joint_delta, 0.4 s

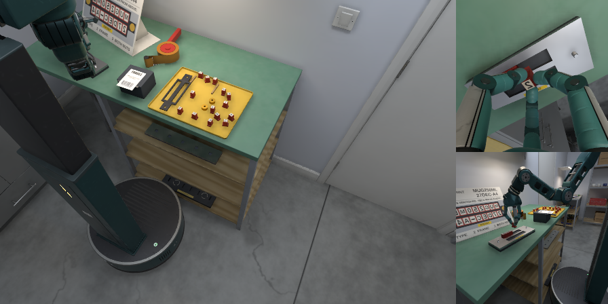R joints -54 29 91 -20 -86 -151, 400 388 982, -1 1 -100, -93 -36 1, 14, tips 0 -17 153, 9 5 150, -16 9 153. Torso joints 756. Base. Camera -354 -683 1836, 52 21 -82, 44 -90 5

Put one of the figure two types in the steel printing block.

R490501504486493502486t500504498i500500500m506496497 B500500500
